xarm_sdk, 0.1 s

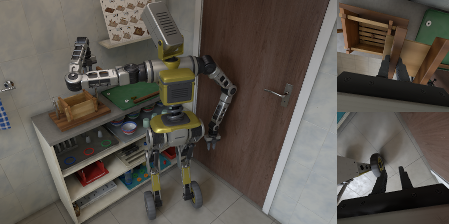R 81 -330 466, 0 0 -100, 0 -100 0, 30. L 287 458 1075, 0 0 -100, 40 -92 0, 18. Base. Camera -1228 371 1743, 81 -23 -55, -27 -96 0
right.set_servo_cartesian([81.0, -330.1, 465.6, 180.0, -0.1, 0.0])
right.set_gripper_position(233)
left.set_servo_cartesian([286.9, 457.8, 1074.9, 179.8, 0.2, 23.4])
left.set_gripper_position(136)
base.move(0.0, 0.0, 0.0)

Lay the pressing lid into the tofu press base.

right.set_servo_cartesian([81.0, -330.2, 465.6, 180.0, -0.1, 0.0])
left.set_servo_cartesian([266.5, 506.0, 1072.9, 180.2, -0.1, 23.9])
left.set_gripper_position(0)
